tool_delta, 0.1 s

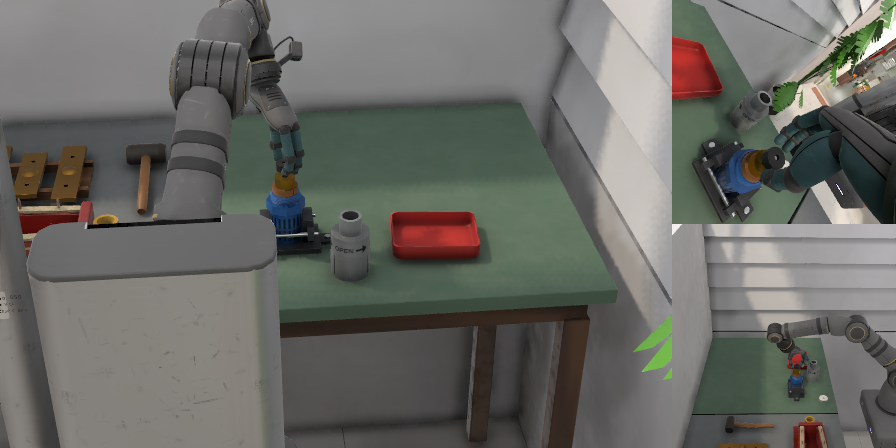R -81 793 1429, 0 100 0, 42 0 -91, 32, tips 12 17 105, 20 61 105, 5 62 105. Base. Camera 935, 0 53 85, 100 1 0

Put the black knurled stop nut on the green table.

R500500500500500502501t500499500i500500500m500500500 B500500500
